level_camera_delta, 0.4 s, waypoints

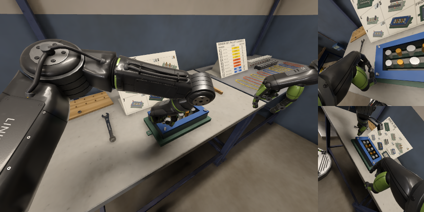R 354 237 293, 0 100 0, -87 0 50, 19, tips 15 23 124, 15 71 126, 7 43 74, -10 40 66, -21 40 60. L 16 336 311, -1 100 0, 85 0 -53, 5, tips 18 -32 106, 18 -60 108, 7 -45 63, -10 -43 56, -22 -42 51. Base. Camera 438, 0 62 78, 100 0 0

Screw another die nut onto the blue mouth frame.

R500500500500500500501t500500500i500500499m500500500r500500500l500500500 L509522497500497499495t501492496i502509495m500500500r500501500l501501501 B500500500
